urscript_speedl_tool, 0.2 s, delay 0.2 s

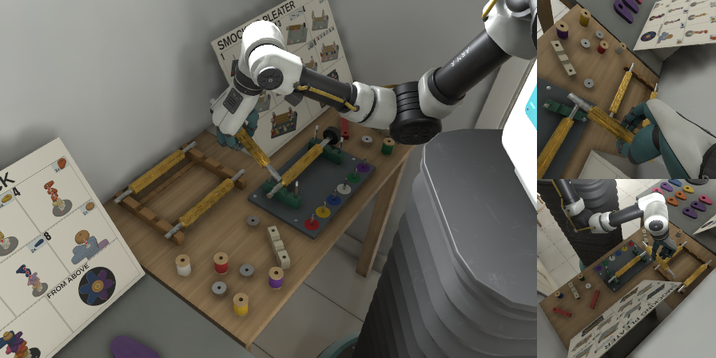R -30 656 768, 16 90 40, -74 38 -56, 17, tips 16 31 124, 23 63 125, 6 62 125, -10 43 56, -22 42 51. Base. Camera 789, 2 71 70, 100 -3 0

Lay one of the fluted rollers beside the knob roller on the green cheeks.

speedl(in_tool([0.059, -0.056, 0.011, 0.06, -0.37, -0.78]), a=5)
rq_move(249)
set_thumb([0.000, 0.000, 0.000])
set_index([0.000, 0.000, 0.000])
set_middle([0.000, 0.000, 0.000])
set_ring([0.000, 0.000, 0.000])
set_little([0.000, 0.000, 0.000])
set_base([0.000, 0.000, 0.00])
